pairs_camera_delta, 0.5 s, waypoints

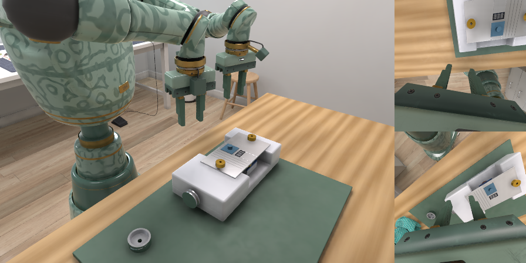R -16 -33 682, 0 87 50, 86 -25 44, 40. L 110 -118 827, 0 85 52, -86 27 -44, 40. Base. Camera 513, 0 -86 -51

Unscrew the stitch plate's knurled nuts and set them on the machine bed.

R: position x=+1 y=+1 z=+0 rotation rx=+0.1 ry=+0.0 rz=+0.0 | L: position x=+1 y=+0 z=-1 rotation rx=+0.0 ry=+0.0 rz=+0.0 | base forward=+51 left=-21 turn_left=-1.2
